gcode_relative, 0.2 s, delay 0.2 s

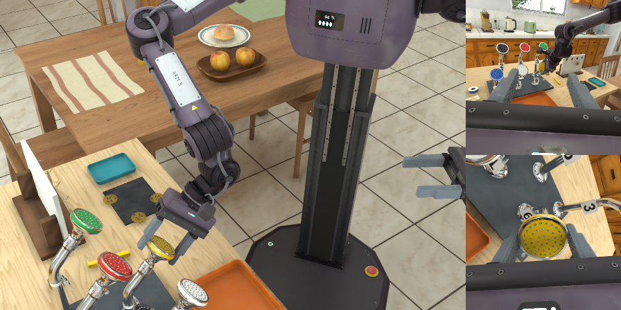R 610 -244 170, 57 -42 -71, 29 -70 65, 64. L 436 204 358, 39 -92 0, -92 -39 0, 71. Camera 1226 141 972, -74 -27 -62, -34 94 0

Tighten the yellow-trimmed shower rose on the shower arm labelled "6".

T1 G91 G1 X0.2 Y-0.5 Z-0.4 A6.8 B-4.5 C-8.3 S58.1
